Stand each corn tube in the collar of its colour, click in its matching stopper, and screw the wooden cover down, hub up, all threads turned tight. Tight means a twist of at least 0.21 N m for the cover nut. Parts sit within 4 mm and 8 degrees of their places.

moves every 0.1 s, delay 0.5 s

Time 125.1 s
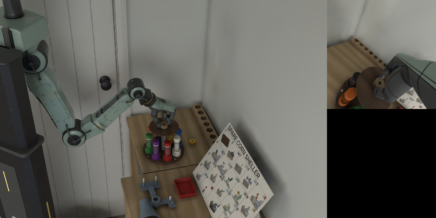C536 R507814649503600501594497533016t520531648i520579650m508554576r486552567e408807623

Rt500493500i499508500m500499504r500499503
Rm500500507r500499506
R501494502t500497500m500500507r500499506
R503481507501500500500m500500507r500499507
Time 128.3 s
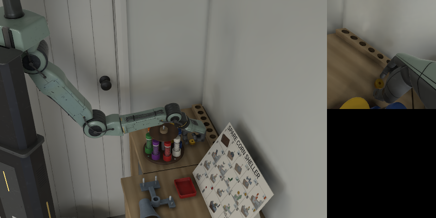C536 R541849663496599512595500532023t520527649i520585650m508552590r486548580e432797627

Rt500505500i500495500
Rt500505500i500495500
Rt500501500i500499500
Rt500505498i500495498m500500499r500500499
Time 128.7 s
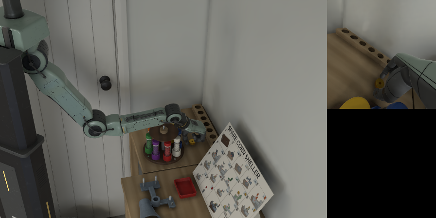C536 R541849663496599512595500532018t520530649i520582650m508552590r486548580e432797627

Rt500510497i501490497m500500496r500500496
Rt501513496i502488496
R500498500m500500496r500500496
R500486500i502488497m500500496r500500497
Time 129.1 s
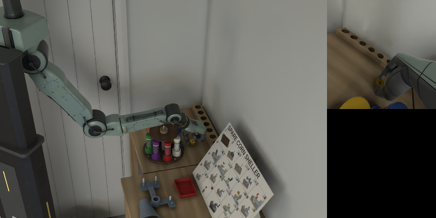C536 R541849663496599512595500532012t520534649i521578651m508552590r486548580e432797627

R499472500m500500496r500500497
R496459500m500500496r500501497
R492453501m500500496r500501497
R485452501500498501500
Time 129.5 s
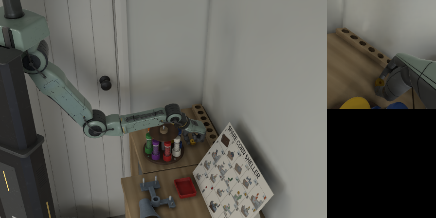C536 R541849663496599512595500532010t519535648i521577649m508552586r486548576e432797627

R476456501500497501500m500500496r500501497
R468462501500495501500
R461469501500492501500
R456475499500492501500m500502499r500501498
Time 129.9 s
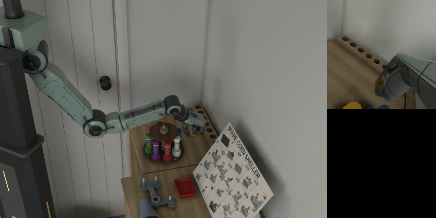C536 R539830663497599512595499533010t519536648i521577650m509552580r486549571e432797627

R456479493500492501500
R462482480500492501500
R471486468500493501500
R481498470500495502500
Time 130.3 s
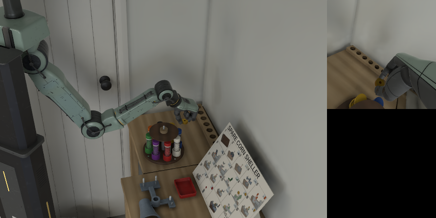C536 R526815663496599512592499540010t519536648i521577650m509552577r486550569e428799627

R490510479
R495511489
R498505497500499501500
hold
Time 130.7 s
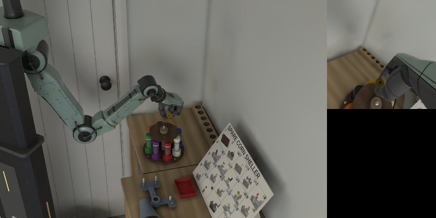C536 R509807655496599511587498549011t519536648i521577650m509554576r486551567e420803622

hold
R500502500499500500500
R500505500
R499507500
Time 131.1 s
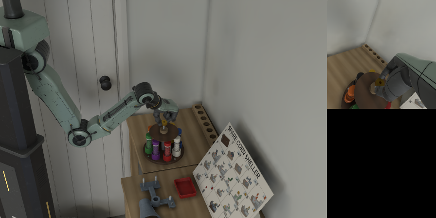C536 R506810649494599511586500552011t519536648i521577650m509554576r486551567e417804620

R499506500
R500504500
hold
hold
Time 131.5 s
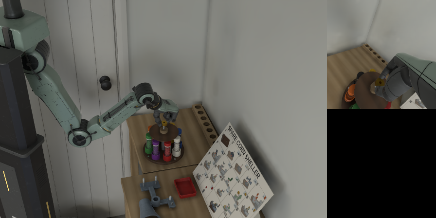C536 R506812649494599510586500552011t519536648i521577650m509554576r486551567e417804620

hold
R501502500
R502504500500501500500
R501504500500508500500
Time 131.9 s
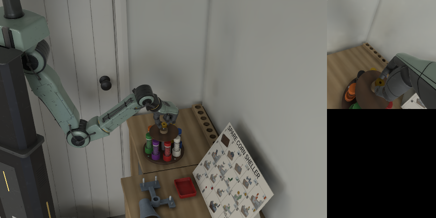C536 R506813649494599510586500552011t519536648i521577650m509554576r486551567e415805620

R500501500500516500500
R500500500500519499500t503513497i501490497r500501500
R500500500500519499500
R500500500500519500500
R500500500500519500500
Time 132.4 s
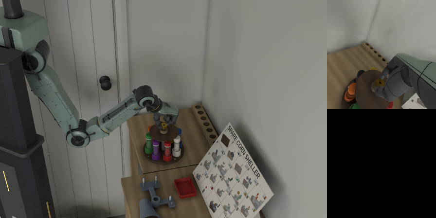C536 R507814649494599511590500544012t519534648i521576650m509554576r486551567e414805620

R500500500500518500500
R500500500500518500500
R500500500500519500500
R500500501499519500500
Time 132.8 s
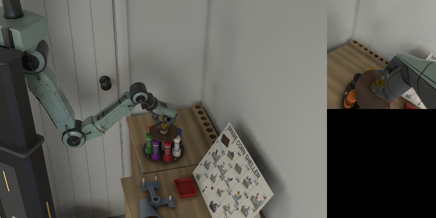C536 R507814649498599512599500516012t520534648i521576649m509554576r486552567e409807622

R500500501499519500500
R501500500500517500500t502510498i501493498
R501499500500511500500t501503499i500497499
Rt501500500i500501500
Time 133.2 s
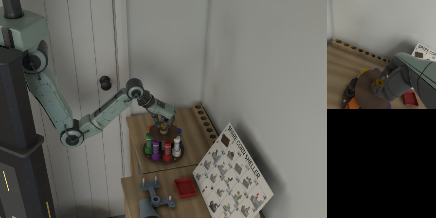C536 R506814649502599513599500487012t520534648i521576649m509554576r486552567e406807624

Rt501500500
Rt501500500i500501500
R500500501496500502500t501500500i500501500
R501500502493500503500t500498500i499503500
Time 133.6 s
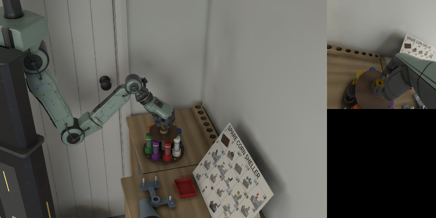C536 R506814649505599512594500466013t519533649i521576649m509554576r486552567e407807627

R501500503493499503500t500494499i499507500m500499503r500498503
R502500502494499502500t500494499m500499507r500499506
R512500505496496501500t500497500i499505500m499500507r500499506
R522501508498493501500m499500507r500499507
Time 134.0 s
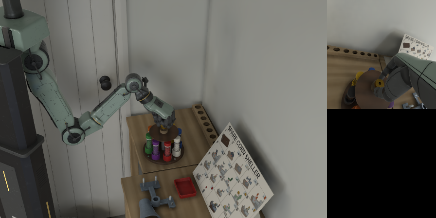C536 R507814649503600508594500467016t520531649i521577649m509554576r486552567e408807627

R524502504500491500500m500499506r500499506
R521501498500491499500t499506500r500498505
R515500490500491499500t497508499m500500503
R508500484500491500500t495508499
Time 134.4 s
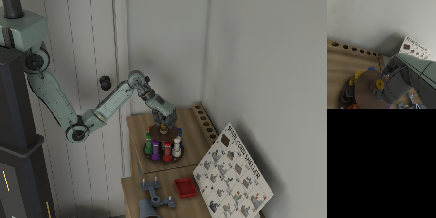C536 R510814651500600500596500471028t520523649i520585650m508553583r486550574e412805630

R499500482500491500500t492504499m500500502
R490501485501491500500t492499500m500500501
R483501493501490500500t494496500
R481501501500490499500t497494501
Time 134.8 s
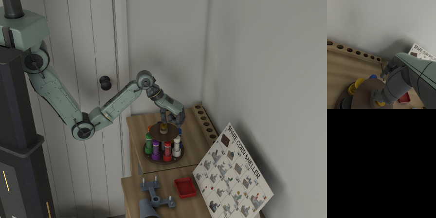C536 R518815650500600500599500484022t525528649i520586650m508552588r486548579e418803630

R483501510500491500500t500493501
R488501517500491500500t503492501
R496501521500491500500t506493501
R505500522500491500500t509498501
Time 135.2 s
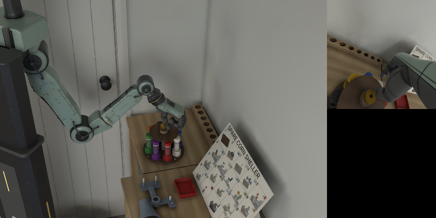C536 R515815645500600500600500496017t516534647i520586650m508552589r486548580e415805626

R513500517501491500500t510504501
R518500509501492500500t508510500
R519500499500492500500t504514499
R515500490500491500500t499514499
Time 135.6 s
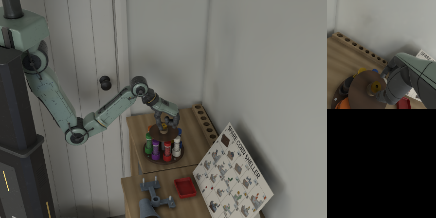C536 R510815650500600500599500510030t511520648i520586650m508552589r486548580e411806626

R507500484501491499500t494510499
R498500482501491499500t492503499
R488501486500490500500t492497500
R482501493500491500500t493493501
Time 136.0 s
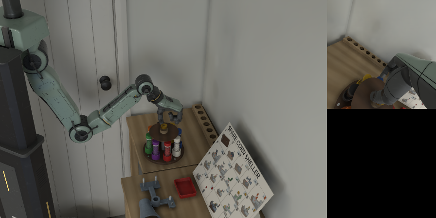C536 R516815655499600499597501524028t527522649i520586650m508552589r486548580e417804627

R480502502500491500500t496489502
R481502511500491500500t500487502
R487501518500491501500t505489502
R495501522500491501500t509495501
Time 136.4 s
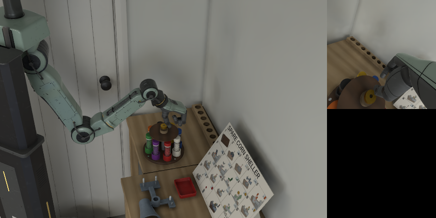C536 R516815649500600500593500537012t520538646i520586650m508552589r486548580e418804624

R505500521501491500500t510502501
R513500516501491500500t509508500
R517500507500491500500t504513499
R518500497500491500500t499515499
